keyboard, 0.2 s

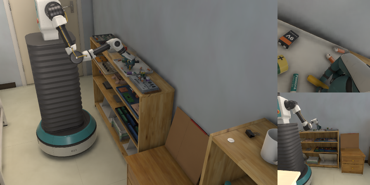R -48 834 1836, 0 100 0, 100 0 2, 1, tips 15 35 124, 16 60 126, 7 44 72, -10 40 63, -21 39 57. Base. Camera 1723, 1 50 86, 100 -3 0

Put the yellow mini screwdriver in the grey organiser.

> r12 x1 middle 0 0 -1 ring 0 0 -1 little -1 0 -1
